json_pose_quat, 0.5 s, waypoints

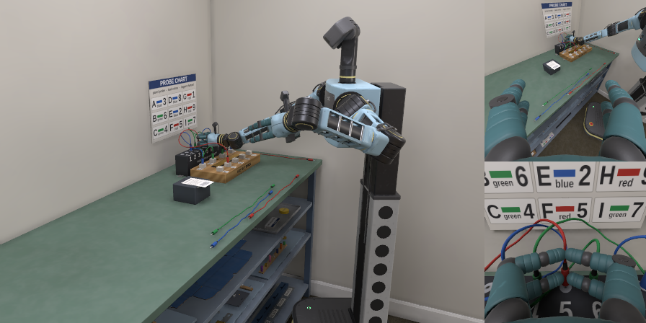R 694 -497 141, 90 -43 -6, -43 -90 0, 0, tips 19 -6 109, 19 7 108, -19 9 108, -19 -9 108. L 361 461 392, 31 -86 -40, -94 -34 0, 112, tips 19 66 131, 19 -66 131, -19 -66 131, -19 66 131. Base. Camera 442 1759 685, 1 -96 -28, -100 -1 0
{"right": {"position": [0.694, -0.497, 0.141], "rotation": [0.149, 0.709, -0.160, 0.670], "gripper": 0.000, "thumb": [0.019, -0.006, 0.109], "index": [0.019, 0.007, 0.108], "middle": [-0.019, 0.009, 0.108], "ring": [-0.019, -0.009, 0.108]}, "left": {"position": [0.361, 0.461, 0.392], "rotation": [0.312, 0.686, -0.482, 0.448], "gripper": 0.112, "thumb": [0.019, 0.066, 0.131], "index": [0.019, -0.066, 0.131], "middle": [-0.019, -0.066, 0.131], "ring": [-0.019, 0.066, 0.131]}, "base": [0.000, 0.000, 0.000]}

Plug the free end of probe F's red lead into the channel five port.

{"right": {"position": [0.694, -0.497, 0.137], "gripper": 0.007, "thumb": [0.019, -0.014, 0.109], "index": [0.019, 0.014, 0.109], "middle": [-0.019, 0.014, 0.109], "ring": [-0.019, -0.014, 0.109]}, "base": [0.000, -0.001, 0.000]}
